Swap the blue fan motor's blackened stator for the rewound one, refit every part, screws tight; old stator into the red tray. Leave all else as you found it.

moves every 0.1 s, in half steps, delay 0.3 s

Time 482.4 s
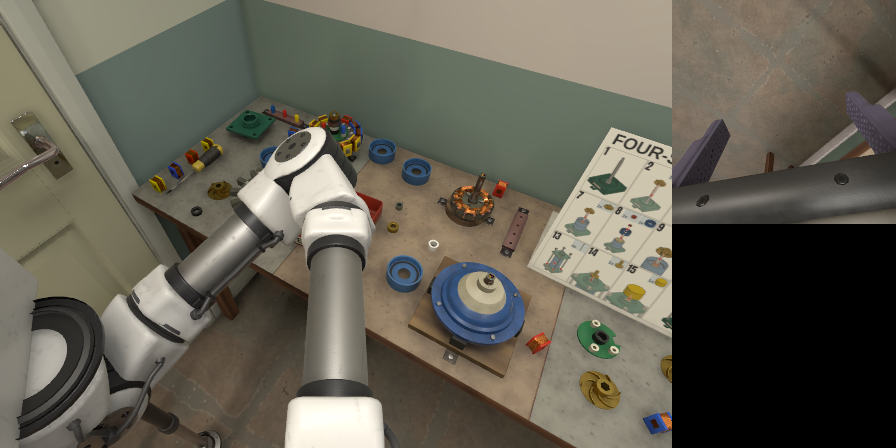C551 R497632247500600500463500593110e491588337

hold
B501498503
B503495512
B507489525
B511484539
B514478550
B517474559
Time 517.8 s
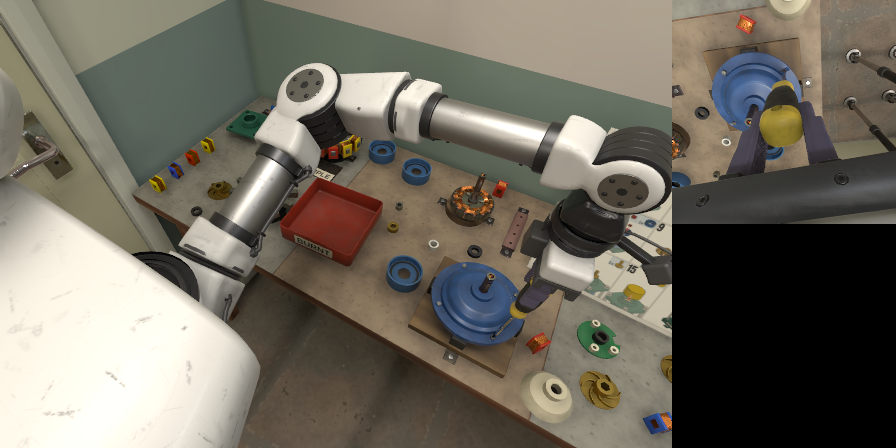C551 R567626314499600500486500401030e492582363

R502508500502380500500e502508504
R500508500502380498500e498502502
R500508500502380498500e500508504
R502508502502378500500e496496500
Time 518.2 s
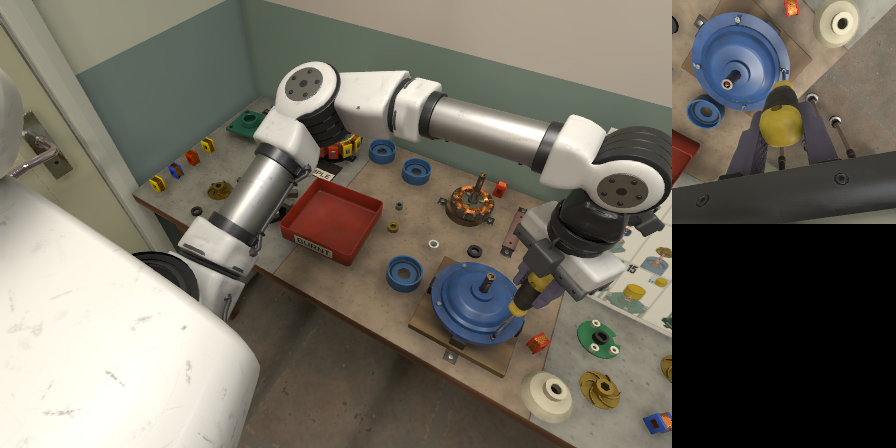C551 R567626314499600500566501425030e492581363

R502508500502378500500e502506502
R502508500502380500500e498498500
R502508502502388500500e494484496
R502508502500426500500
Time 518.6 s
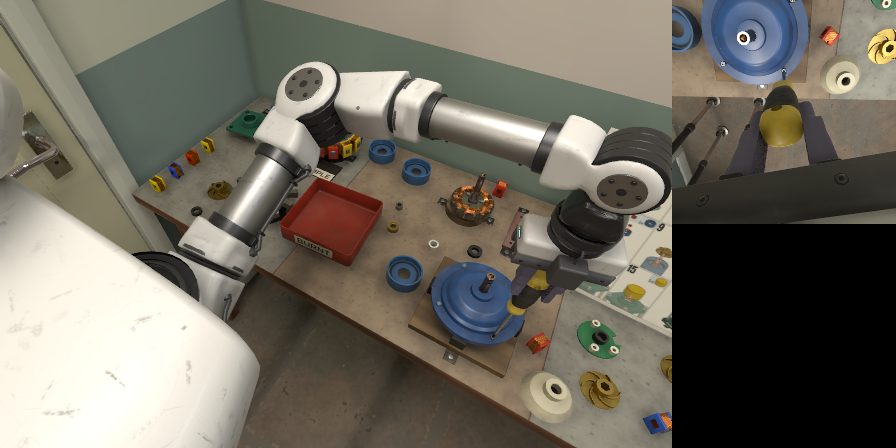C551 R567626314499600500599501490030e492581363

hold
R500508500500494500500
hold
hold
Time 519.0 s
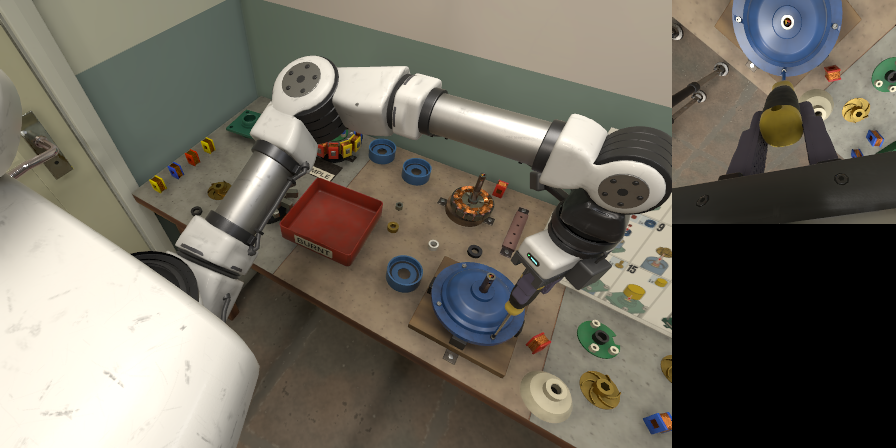C551 R567626314499600500591501542030e491578362

R500500502
R500494502500508500500
R500492502500548500500
R500492500500590500500
R500498500498614500500
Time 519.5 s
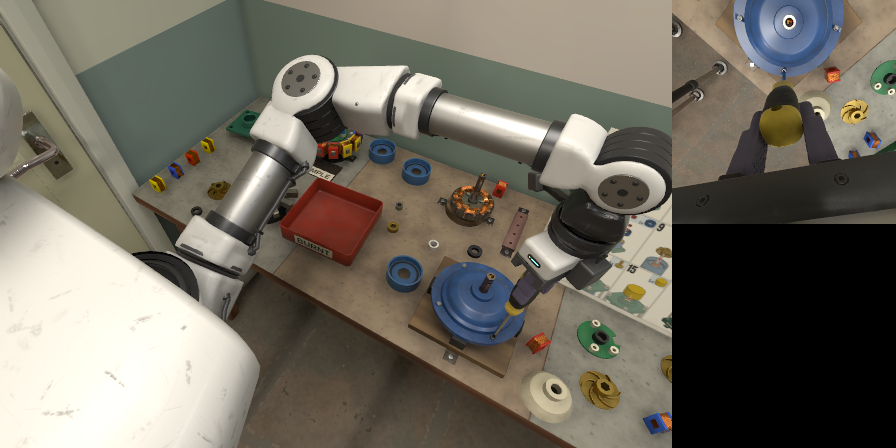C551 R567626314499600500591501541030e490578362

R500500500498618500500e515542511
R500500500498620500500
R500500500500620500500
R500500500500620500500e508520503
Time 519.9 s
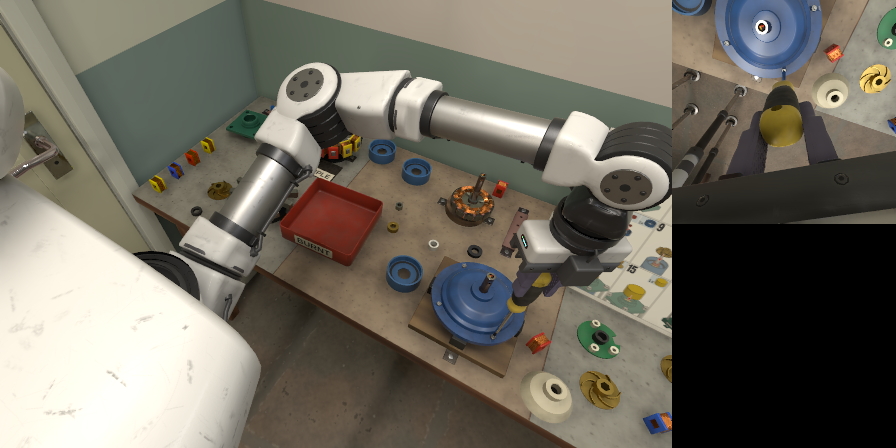C551 R567625315500600500598500480030e493585364

R500500500498618500500e502506500
R500500500498618500500
R500500502498620500500e498496500
R500500500498620500500
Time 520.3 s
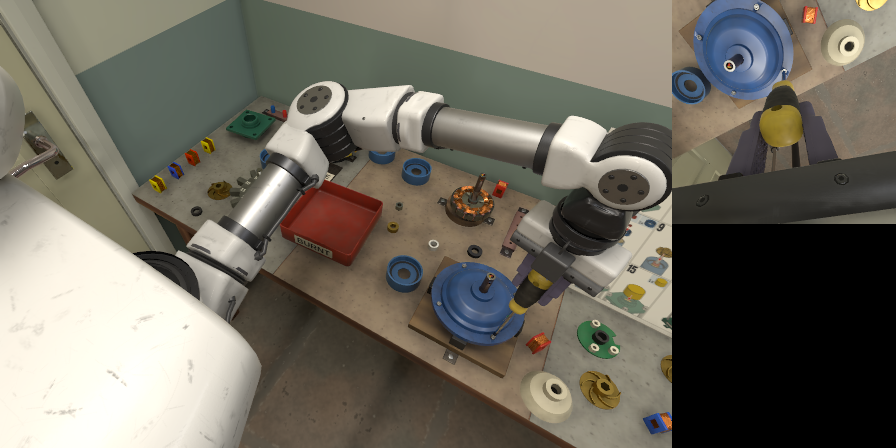C551 R567625314500600500539500408030e495589364

R500500500498620500500e498494500
R502500500498620500500e500496498
R502500500500620500500
R500500500498618500500e500496498
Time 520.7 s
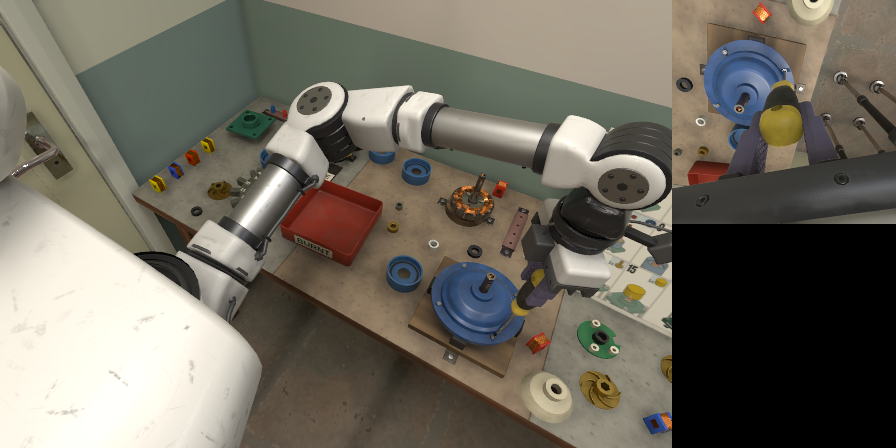C551 R567624315500600500466500406030e495590365

R500500500498618500500
R500498500498620500500e496492500
R500500498498620500500e502498498
R500500500500620500500
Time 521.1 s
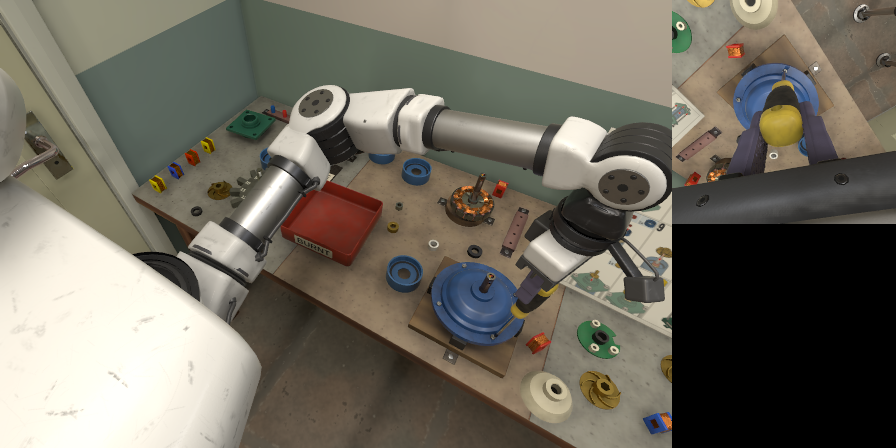C551 R567625315500600500404500474030e495589365

R500500500500620500500e500500500
R500502500498620500500
R500502500498612500500e500500500
R500510500500572500500e498496500
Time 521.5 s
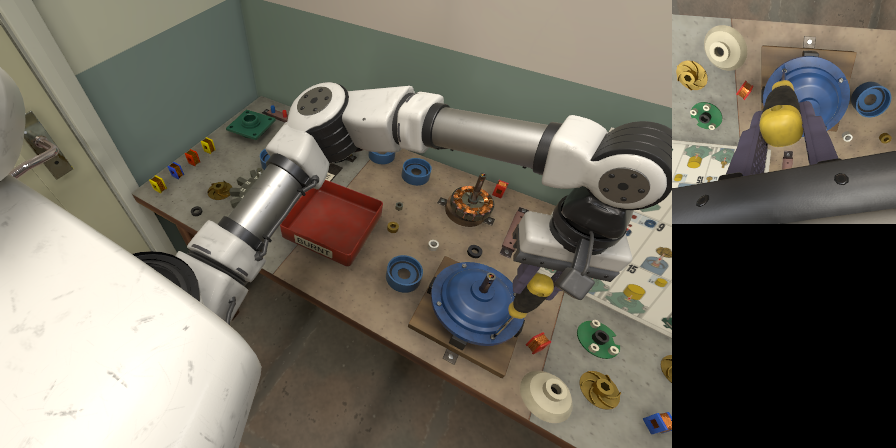C551 R567625315500600500417500556030e495590364

R500512500502520500500e494484498
R500510500500458500500e490478497
R500508500500410500500e490478497
R500508500500384500500e492482497
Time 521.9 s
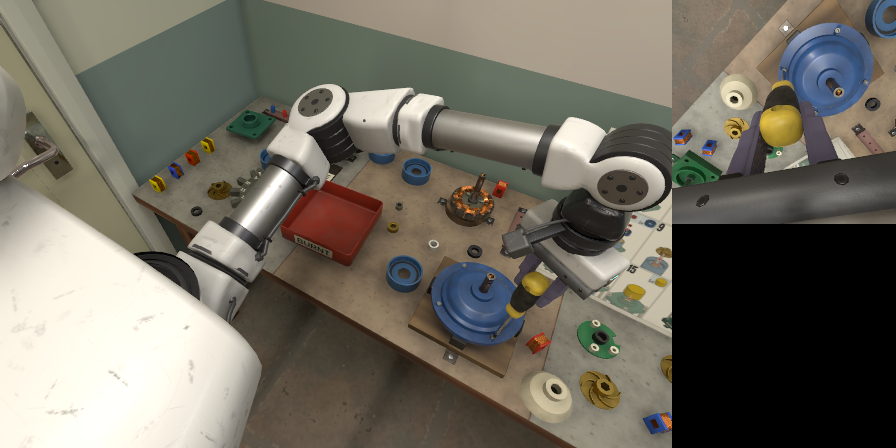C551 R567626314500600500456500590030e494589364

R500508500502378500500
R502508500500378500500
R500508502500378500500e492486497
R500508500500378500500e496496500
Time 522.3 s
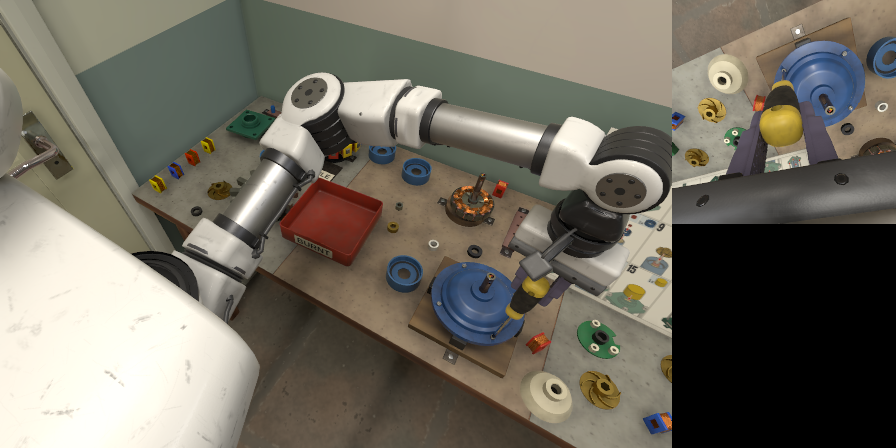C551 R567626315500600500412500548030e492583363

R500508500502378500500e498506504
R500508500502378500500e500504502
R500508500500378500500e500508504
R500508500500378498500e498504504
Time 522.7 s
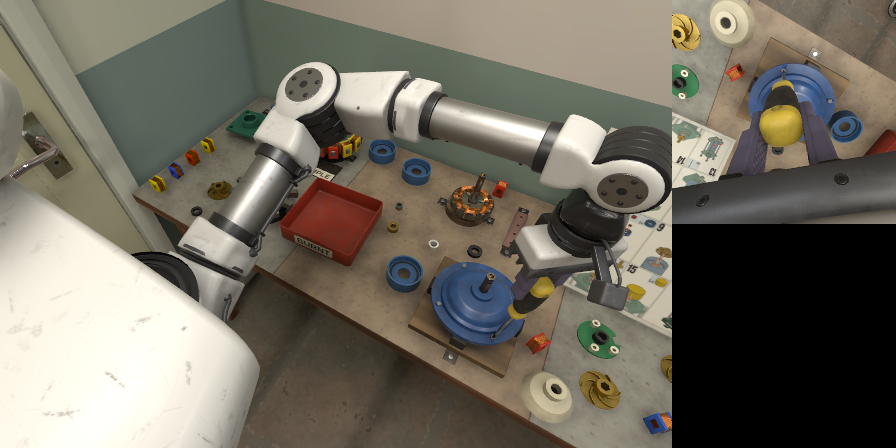C551 R567626315499600500411500455030e492581363

R500508500502378498500e496498502
R502508500502378500500e498502502
R502508500500378500500e498502502
R502508500502378498500e500506504
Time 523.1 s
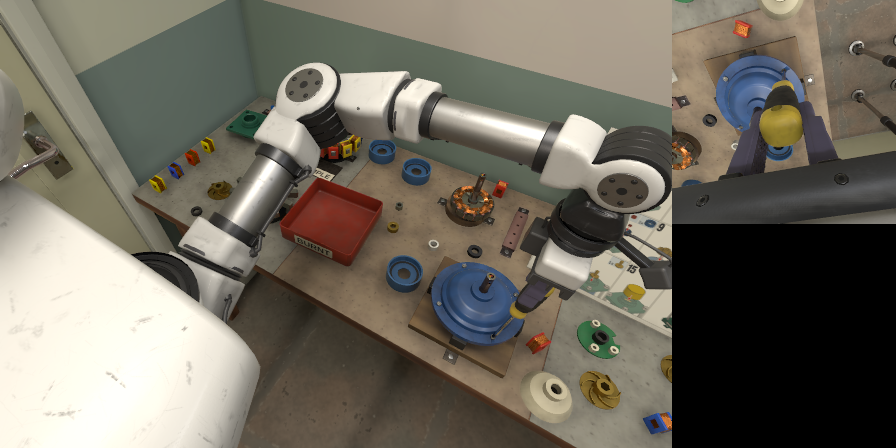C551 R567626315499600500465500406030e491581363

R500508500502378498500e498504504
R502508500502378498500e500508504
R502508502502378498500e498500502
R502508500502378500500e498496500
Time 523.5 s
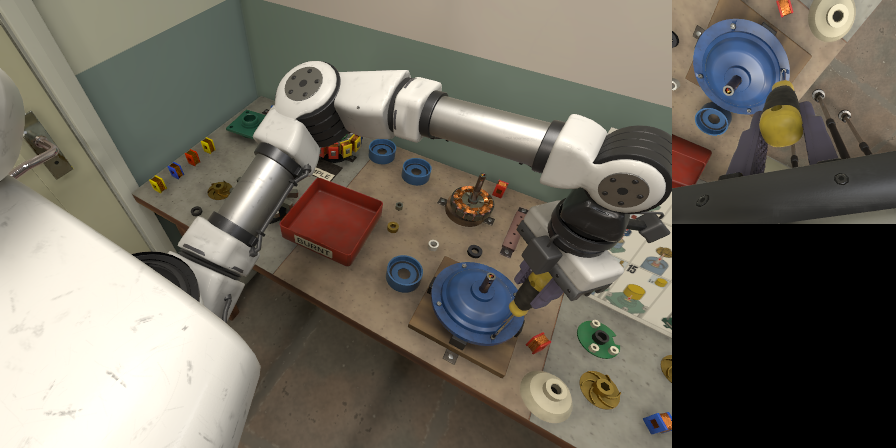C551 R567626314499600500548501412030e492581363

R502508500502376500500e500508504
R502508500502376498500e498498500
R502508502502386500500e490482495
R500508502500426500500
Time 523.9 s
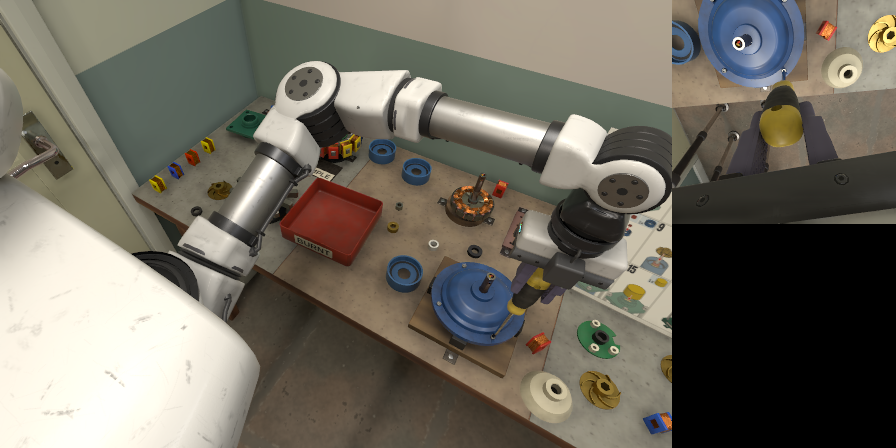C551 R567626314499600500598501479030e492581363

hold
R500508500500492500500
hold
hold
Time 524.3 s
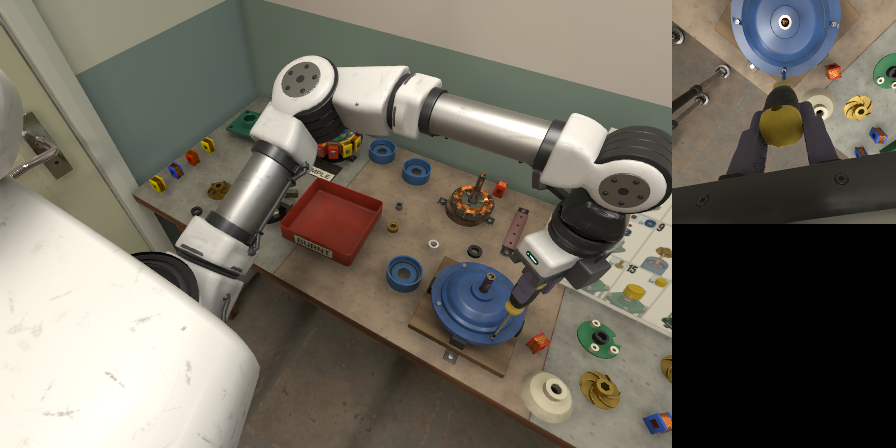C551 R567626314500600500591500542030e490578362

R502500500
R502494502500508500500
R500492500500546500500
R500492500500590498500
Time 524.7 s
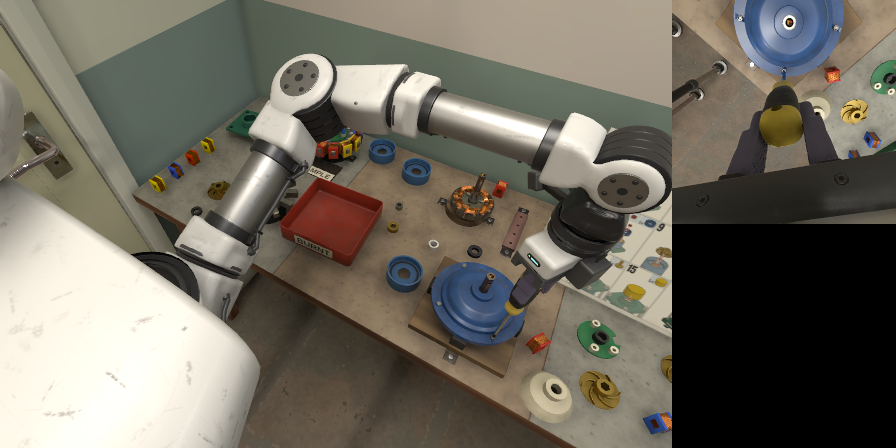C551 R567626314499600500591501542030e490578362

R500498500500614500500
R500500502500620500500e515542511
R500500500498620500500
R500500500498618500500
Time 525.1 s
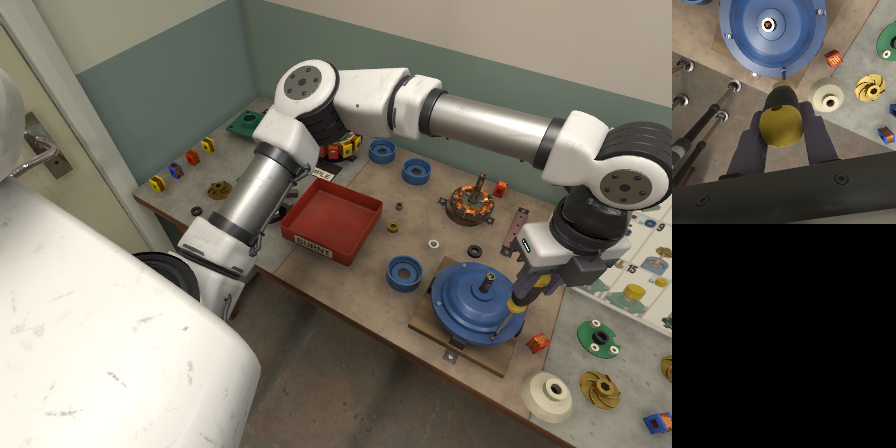C551 R567624315500600500600500490030e492582363

R500500500498618500500
R500500500500620500500e504506500
R500500500500620500500
R500500500498620500500e498492498
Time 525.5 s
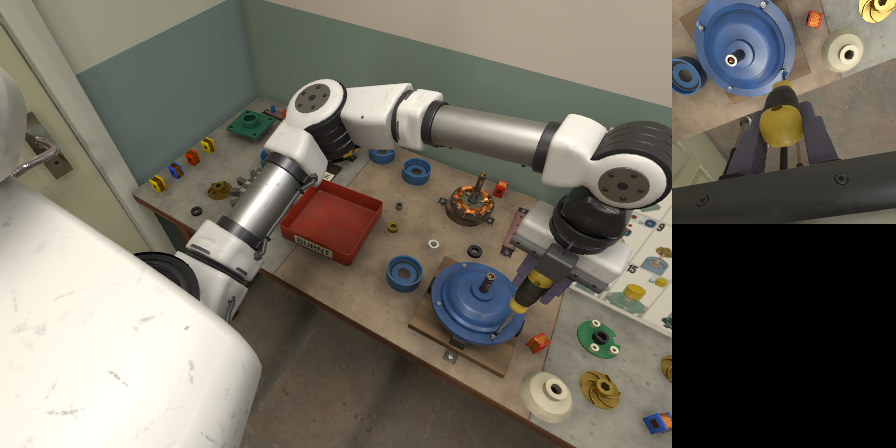C551 R567624315500600500549500413030e495589365

R500502500498620502500
R500500502498620500500e502502500
R500500500498620500500e500496500
R500500500498618500500
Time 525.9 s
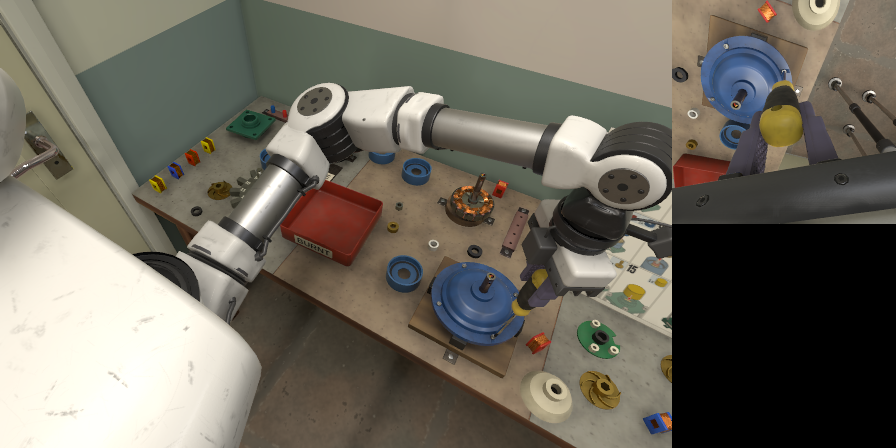C551 R567624315500600500476500403030e495589364

R500500500498618500500e500496498
R502500500498620500500
R500498500500620500500e500496498
R500500498500620500500e498492498
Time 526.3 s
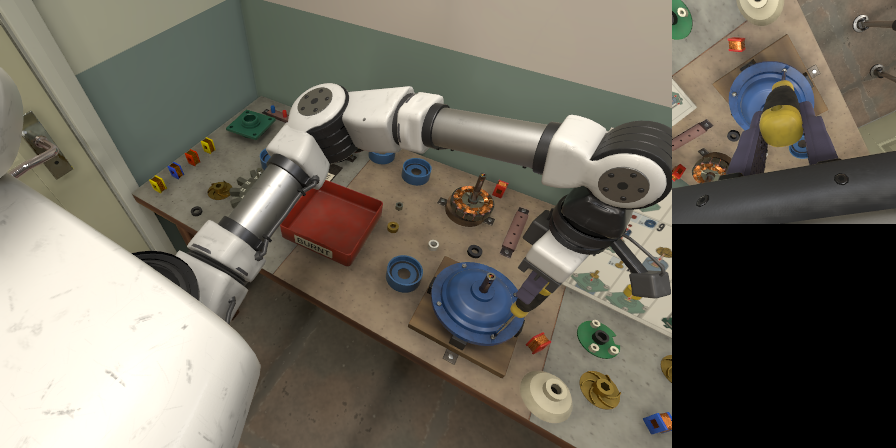C551 R567625315500600500407500464030e495590365

R500500500498620500500
R500500500498620500500e500498500
R500500500498620500500
R500502498500612500500e502498498
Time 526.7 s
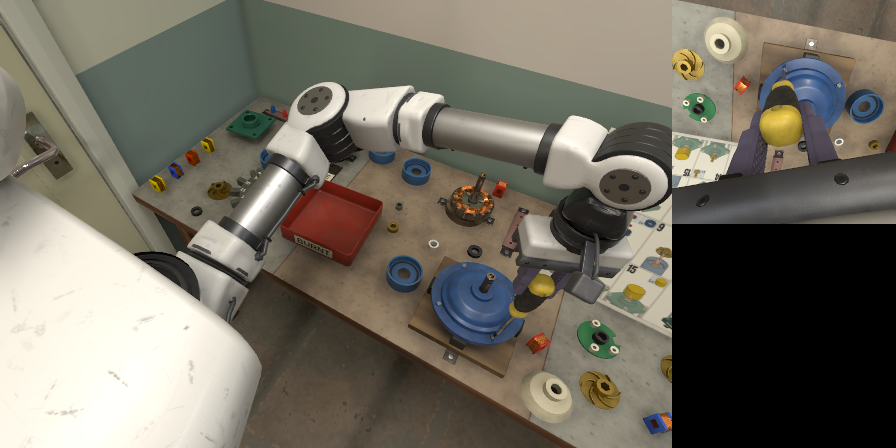C551 R567624315500600500407500537030e495590364

R500510498500572500500e496490498
R500514500500520500500e490482499
R500510502500456500500e488480499
R500508502500410500500e492484497
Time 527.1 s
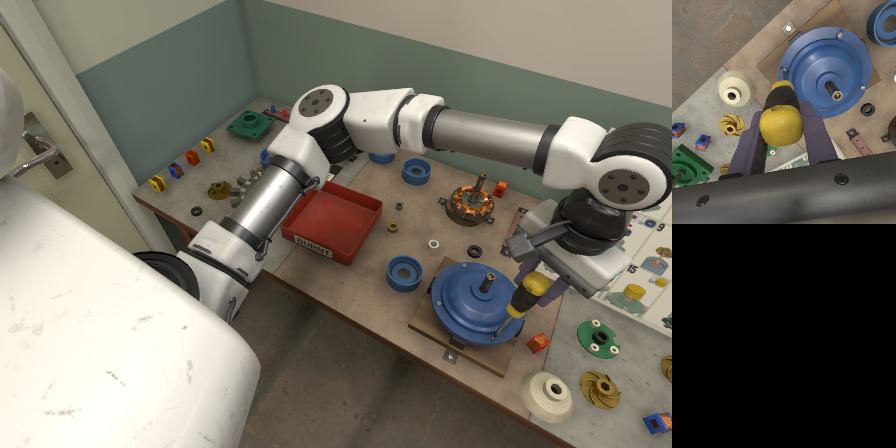C551 R567625314500600500456500590030e495589364

R500508500502384500500e492484497
R500508500502378500500
R502508500500378500500
R502508502500378500500e494490498
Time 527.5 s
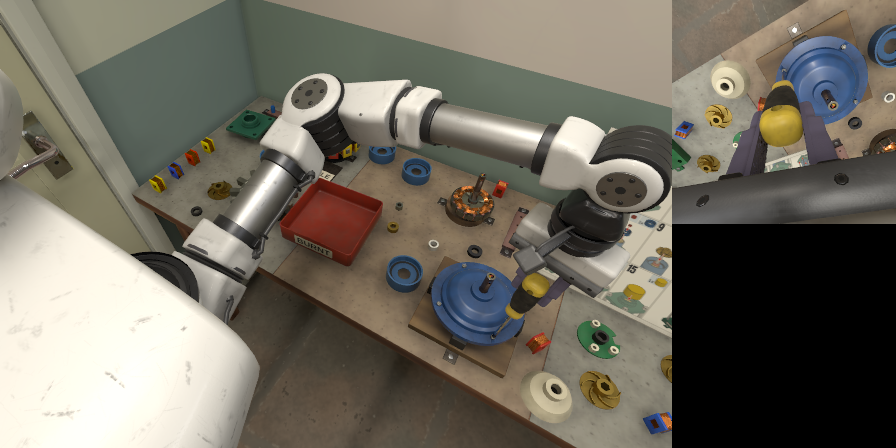C551 R567626315500600500418500557030e493585364

R500508500500378500500e496496500
R500508500500378498500e500508504
R500508500500378498500e498502504
R502508500500378500500e498504504
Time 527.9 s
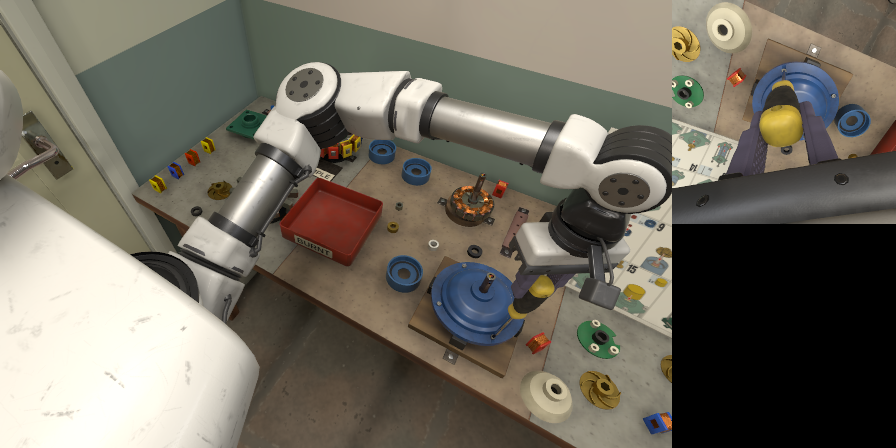C551 R567626315499600500406500465030e492581363

R502508500500378500500e498500502
R500508500502378498500e500508504
R500508500502378498500e498506504
R502508500500378498500e500508504
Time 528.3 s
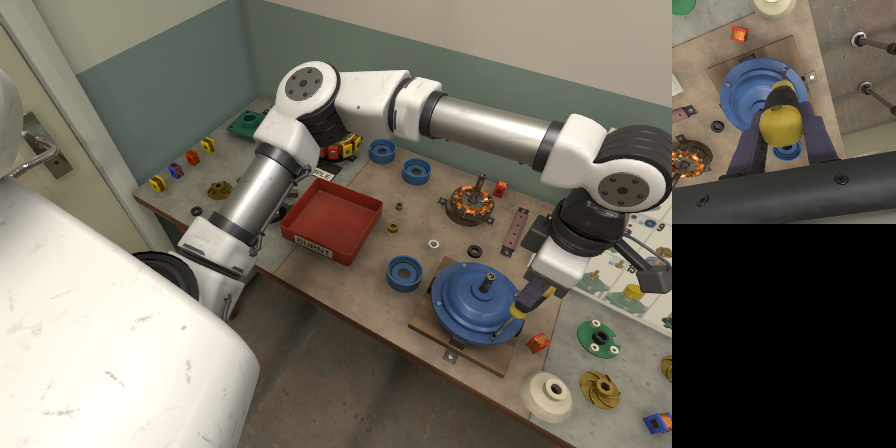C551 R567626315499600500465500406030e492581363

R502508500500378498500e498502502
R502508500502378498500e500506504
R502508500502378498500e498504504
R502508502502378498500e496494500
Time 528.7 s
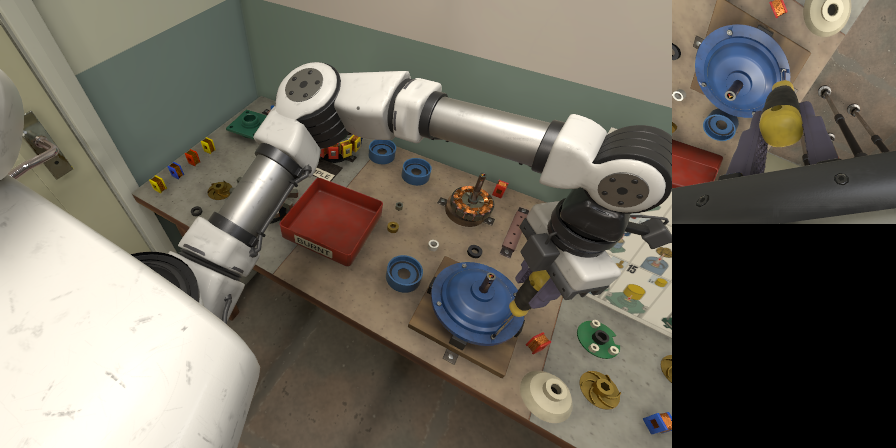C551 R567626314499600500538500407030e492581363

R502508502502376498500e498500502
R502508502502376498500e500508504
R502508500502378500500e498494498
R502508500502386500500e490476493
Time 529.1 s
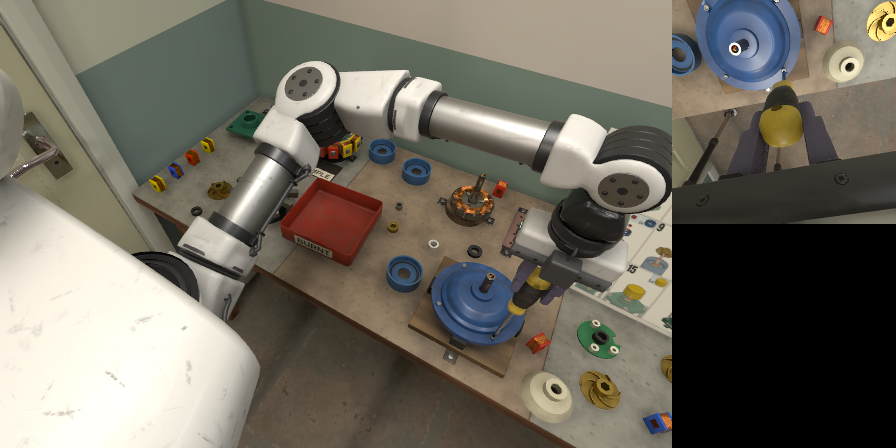C551 R567626314499600500595500468030e491581363

R502508500502426500500e492480493
R500508502502468500500
R500508502500492500500
hold
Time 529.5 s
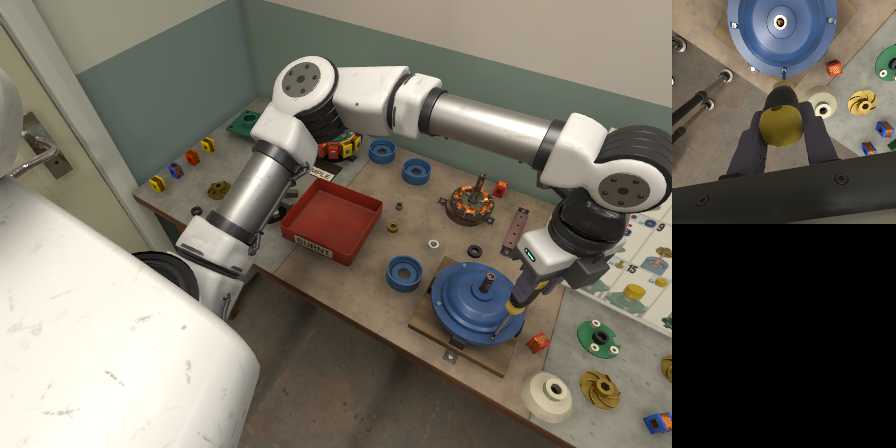C551 R567626314499600500592501540030e490578362

R502506500
R502500500
R500492500500506500500
R500490500500546498500
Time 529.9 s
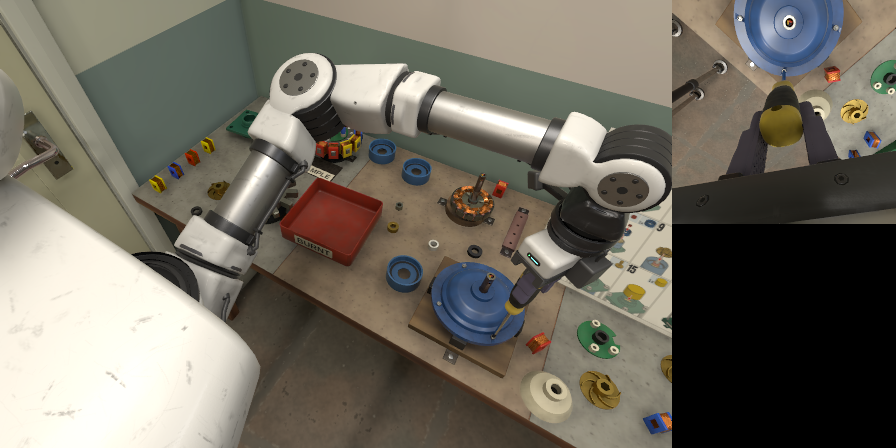C551 R567626314500600500591501542030e490577362

R500492498500590498500
R500500498500614500500
R500500500498620502500
R498500502498620502500e515542511
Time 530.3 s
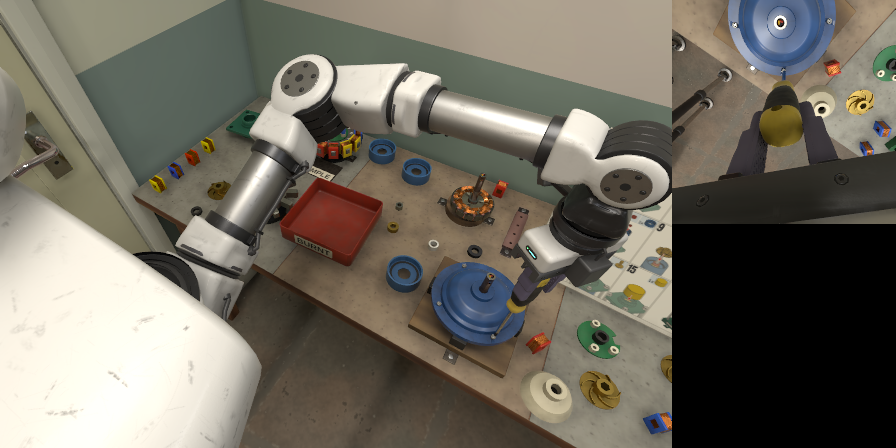C551 R567624314500600500600500501030e491580362

R498500502498620500500
R500502500498620500500
R500500500500620500500e502506500
R500500500500618500500
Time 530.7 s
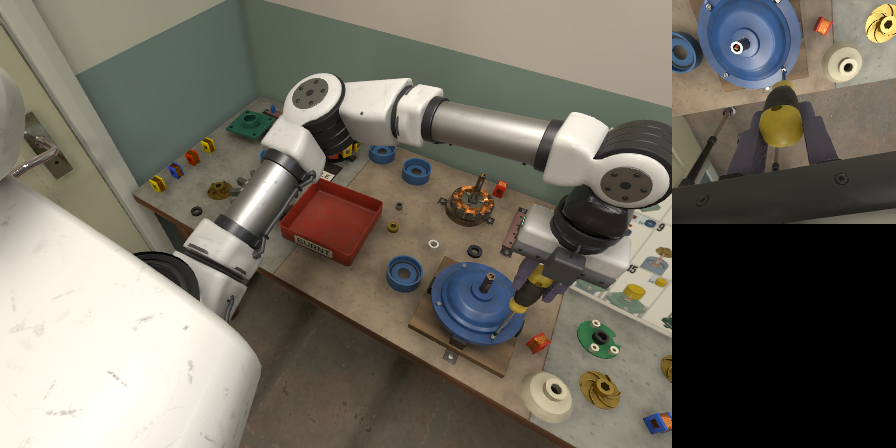C551 R567624315500600500566500425030e494588364

R498500500498618500500e498498500
R500500500498620500500e498500502
R500500502498620500500e498500502
R502500502498620500500e498496500
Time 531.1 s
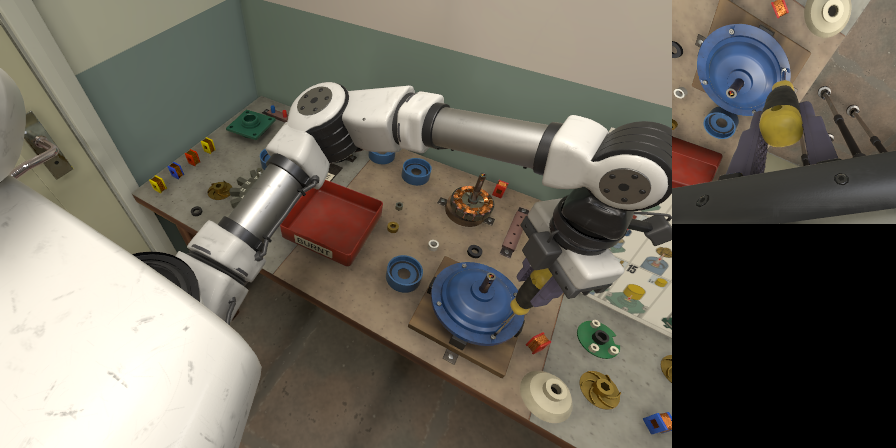C551 R567624314499600500487500401030e495589364

R502500500498620500500
R502498500498620500500e500500500
R500500500498620500500e500500500
R500500500500618500500e500496498
